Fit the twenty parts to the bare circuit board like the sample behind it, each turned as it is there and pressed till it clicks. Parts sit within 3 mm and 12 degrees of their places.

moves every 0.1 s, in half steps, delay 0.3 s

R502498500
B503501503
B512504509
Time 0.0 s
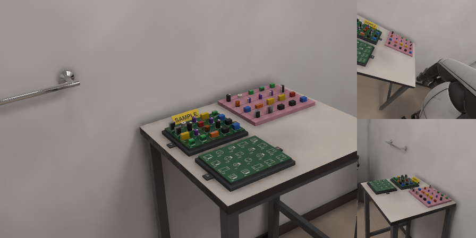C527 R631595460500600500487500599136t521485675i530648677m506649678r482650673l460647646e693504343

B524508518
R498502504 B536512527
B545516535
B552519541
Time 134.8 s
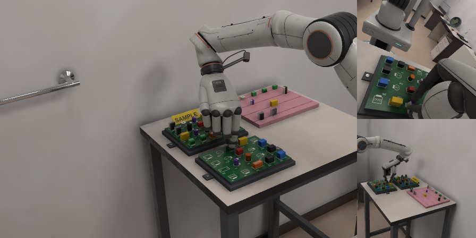C527 R523658516502600498515497401000t522551677i523580679m509564590r486561580l468559572e575575470

Rt500497499i499505499m500499506r500497504l501498504
R502496500i499503500m500500506r500496505l500499505
R502482500t499499500m500500506r500497505l501499504
R504464502500498502500m499501505r500497505l501500502
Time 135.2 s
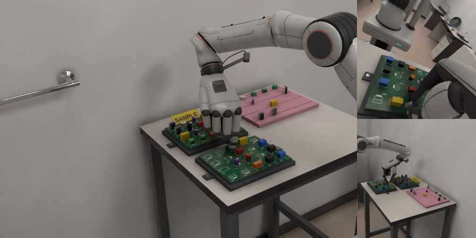C527 R523659516502600497515497401003t522549676i523583678m509564590r486561580l468559572e575575470

R519458511500482502500m499501505r500498504l501500502
R535468524500464500500m499500503r500500503l500500502
R544482536500452498500m500500503r500500503l500500502
R548496540500444498500m500500503r500500503l500500502
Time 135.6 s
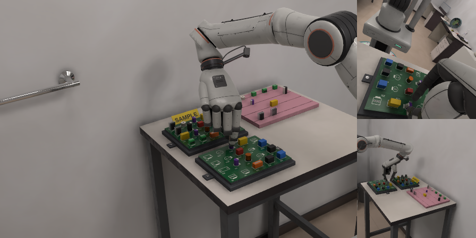C527 R523654516501600498518498402006t521547676i522586678m509563598r486556587l469557577e575575470

R550502544500438498500m500500503r500500503l500500502
R552502548500434496500m500500502r500500503l500500502
R553500552500430496500m500499502r500501502l500500502
R551500556500424496500r500501502l501500502
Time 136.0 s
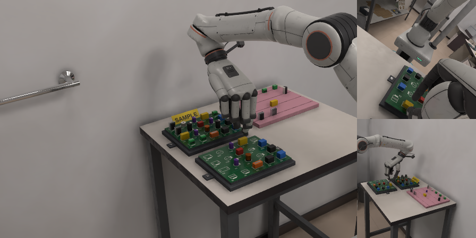C527 R533650524501600498553498415006t521547676i522585678m509564602r486556591l469557580e575576470

R545500558502424498500m500499502
R539498558502426498500l501499501
R535498558504426498500
R531498561504426498500l500499501
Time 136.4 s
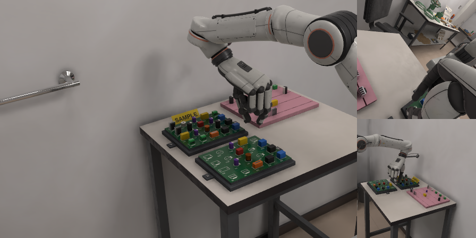C527 R544651536502600498589497454005t521547676i522585678m509563604r486557593l469557583e575574469

R525498561504426498500
R521498563504426500500l501499501
R517498561504426500500
R513496563504426500500
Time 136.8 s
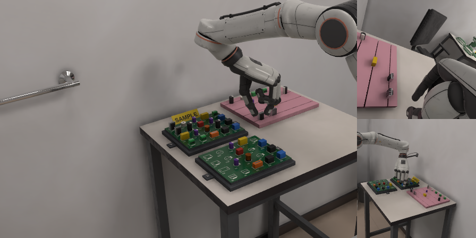C527 R551651549504600499600496508005t521547676i522585678m509562605r486557594l469556584e579568464

R507496564504426502500
R503498568504424502500
R499498566504426502500
R493498566504426502500
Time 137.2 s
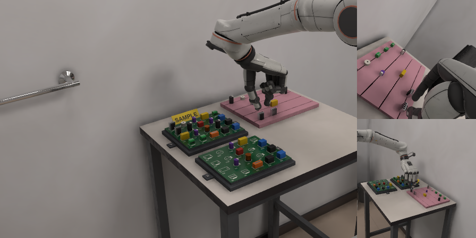C527 R554651563504600501581496559005t521547676i522585678m509562605r486557594l470555584e586562458

R489496567504428504500
R487498565504432504500
R485498563504436504500
R485496557504444504500
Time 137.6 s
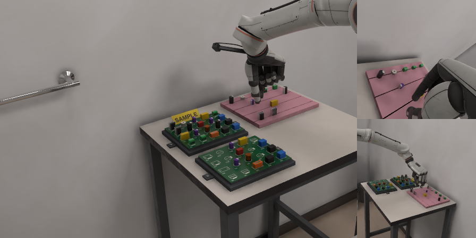C527 R553651578503600503537497593005t521547676i522585678m509562605r486557594l470555584e593559457

R484494551504452504500
R484496547504454504500
R484498545502454504500
R482498547502456504500
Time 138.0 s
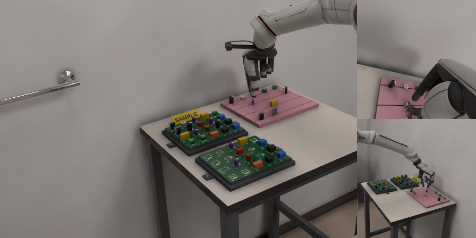C527 R550651591501600503493497600005t521547676i522585678m509562605r486557594l470555584e596561463

R482500543502460504500
R483508531502470504500
R489510519502482504500
hold
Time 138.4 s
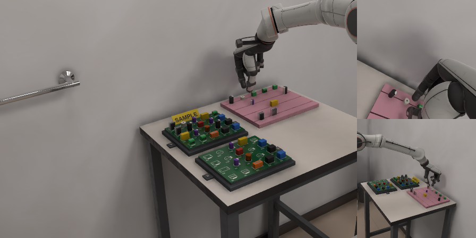C527 R546651601500600503461497592005t521547676i522585678m509562605r486557594l470555584e597567472

hold
R502498500
hold
R500506498t500499501i500501500
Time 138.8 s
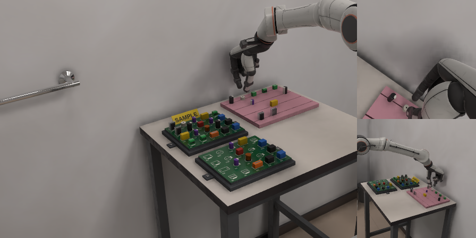C527 R544652604498600504450496587005t521547676i522585678m509562605r486557594l470555584e597572478

R500516498
R500526498
R502532498
R502528498
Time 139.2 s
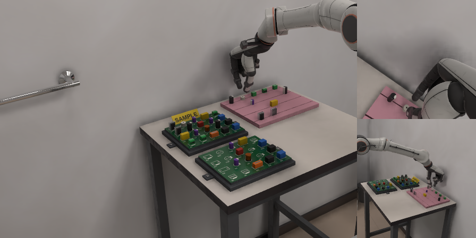C527 R544653604498600504451495587006t521547677i522585678m509562605r486557594l470555584e597572478

R502520498
R502512498
R500504498
hold
